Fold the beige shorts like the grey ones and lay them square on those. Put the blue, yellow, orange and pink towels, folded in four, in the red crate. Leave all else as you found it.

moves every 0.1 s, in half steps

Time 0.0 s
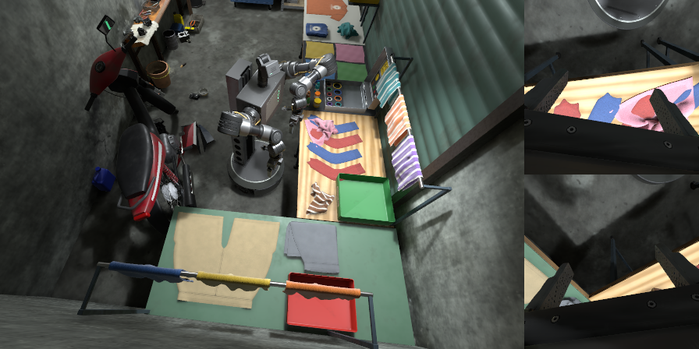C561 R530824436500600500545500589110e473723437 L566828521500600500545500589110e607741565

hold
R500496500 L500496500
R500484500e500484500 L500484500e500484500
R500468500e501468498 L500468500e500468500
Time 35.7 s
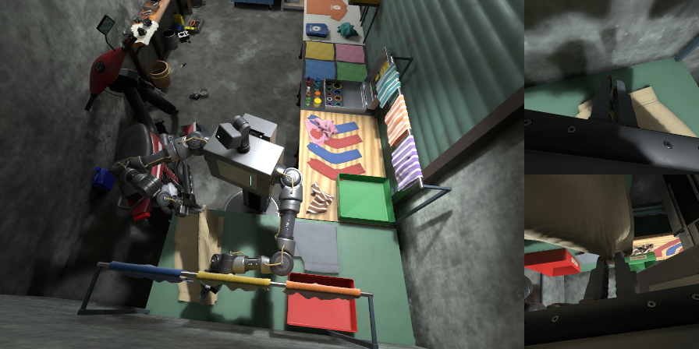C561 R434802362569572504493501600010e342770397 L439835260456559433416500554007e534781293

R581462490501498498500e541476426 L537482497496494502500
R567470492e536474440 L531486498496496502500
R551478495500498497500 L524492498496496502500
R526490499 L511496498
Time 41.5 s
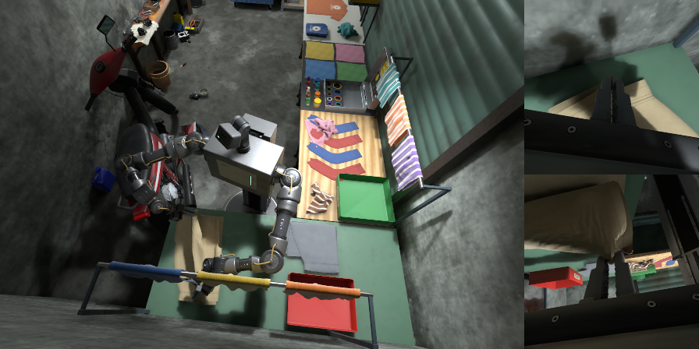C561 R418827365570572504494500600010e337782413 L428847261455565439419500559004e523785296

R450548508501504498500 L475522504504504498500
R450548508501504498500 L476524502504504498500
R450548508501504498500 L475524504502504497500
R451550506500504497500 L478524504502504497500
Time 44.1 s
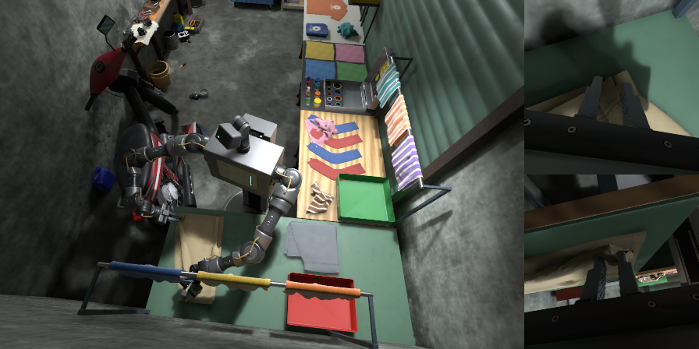C561 R388864370574567496506500600016e336791431 L411865263457574449423499564026e501793307

R479494502 L475498504
R465490504500500500517 L465498504498500499504
R462488505 L463496503
R466484502502500501503 L468494504501500498506
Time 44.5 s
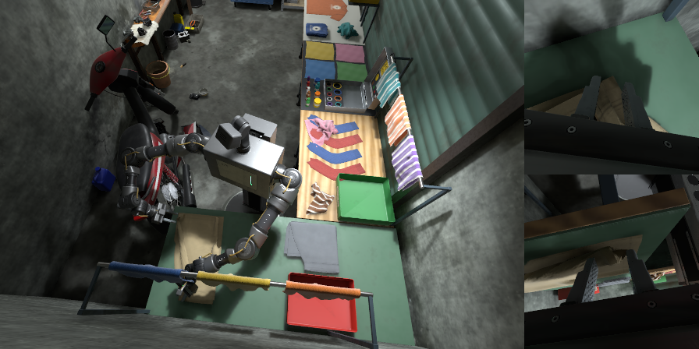C561 R383863370574567495506501600039e335789431 L406865263457574449423500564030e493793312

R480478497501500508500 L482488504504502498500
R491472491501500518503 L496480509505506496506
R500460483501500526500 L505466514506506495500
R500448476501500526503 L507452520508506493505
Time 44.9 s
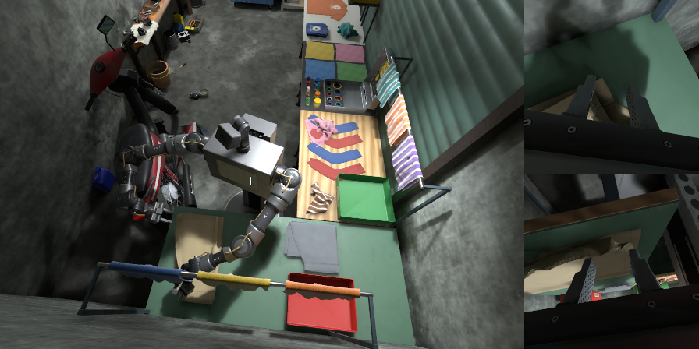C561 R379857369566575496506500600045e334785431 L402861265458577453425500566042e491789312

R502434467501500526500e494452474 L510438524508508493500
R506430465502500524500e495442462 L513434527508508493503
R509438467502500521500e498444462 L512440524506506495500
R510452475501500516500e499456467 L513454517505504496500
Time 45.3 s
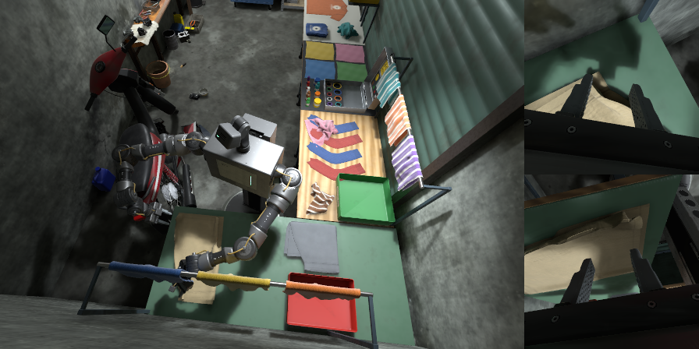C561 R380843362553585497506500600048e334775424 L405848270459581458429500570050e494780308

R505474486e500474483 L507474510
R501490496 L502490504
hold
hold
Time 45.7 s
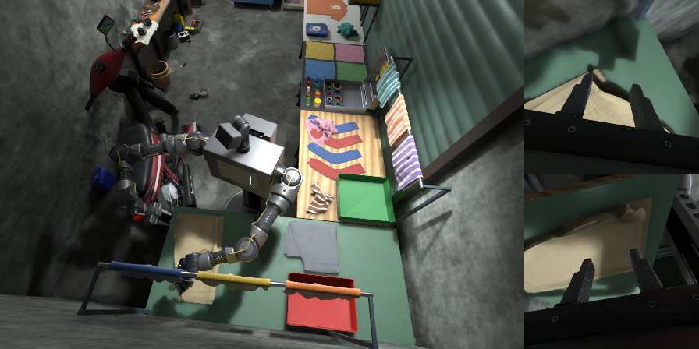C561 R381840361550587497506500600048e334771422 L405845271459582460429500571050e495778307

hold
hold
hold
R502500497500500500503 L508496506501492498500
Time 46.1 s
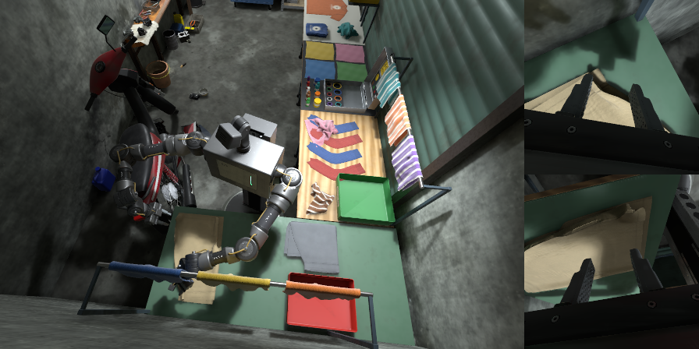C561 R381840361550587497506500600048e334771422 L405845271459582460429500571050e494778307

R504500491500500500505e501494488 L516492512504484498504
R506500485500500503500e503492480 L526488519507474498500
R509502481 L534488525510468497503
R510502480 L537488527510464497500
